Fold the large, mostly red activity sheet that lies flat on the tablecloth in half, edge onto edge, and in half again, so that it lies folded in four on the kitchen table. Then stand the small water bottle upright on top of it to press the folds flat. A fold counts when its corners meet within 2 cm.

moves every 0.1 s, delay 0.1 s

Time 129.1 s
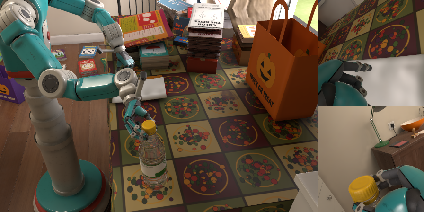C538 R492612370574524438436500423022t510518581i515552585m499546583r493526538l486526535e428613419 L467646477486598483421499561044t509508581i514431582m504477548r494477542l487477539e431607541

Rm505480490r500501499l500501499 Lt500501500
hold
Rt499516494i500499499m503485493
R498497501m500487494r500501499 L501499503500496501500
R498494501 L505499506499489503500
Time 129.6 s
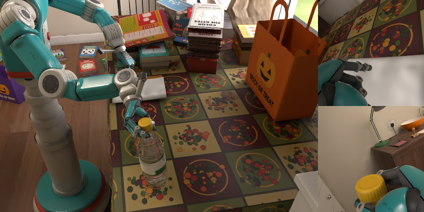C538 R492612370574525438436500423013t511522581i515551585m503539582r493528537l486527534e428613419 L467646477486598483421499561045t509509581i514431582m504477548r494477542l487477539e431607541

R498491502499499499500t503524490i500493497m498482493 L508499508498485504500
R497488505 L508499510497483504500t500499500
R497487510500497500500 L508499510497483504500
R498486515500495500500 L509499510498483504500
R499488520499493500500 L509499509498483504500t500498501
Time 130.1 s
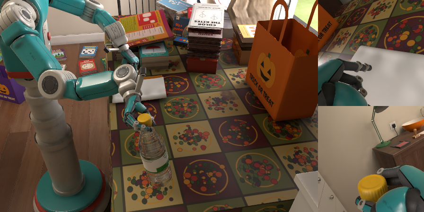C538 R492608372576524440438500421007t512524581i515545582m506537584r494529537l486527533e427613419 L472646481485596475407494536044t509508581i514431582m504477548r494477542l487477539e430608541

R500490525499491500500e496503500 L509499509497483504500
R501491532499489501500t501522489i500499500m497483490e496504501 L509499509498483504500
R502492537499487501500e496506503 L508499509498483505500t500501500
R502494541499485501500e497507504 L508499509498483505500t500502499
R503496545499484501500e498507506 L509499509497483504500
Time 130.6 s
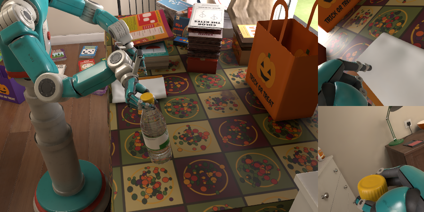C538 R494604388586524456455497411007t511524581i515546582m505537584r494529537l486527533e423617419 L478645485485593467401486505043t509507581i514431582m504477548r494477542l487477539e431608540

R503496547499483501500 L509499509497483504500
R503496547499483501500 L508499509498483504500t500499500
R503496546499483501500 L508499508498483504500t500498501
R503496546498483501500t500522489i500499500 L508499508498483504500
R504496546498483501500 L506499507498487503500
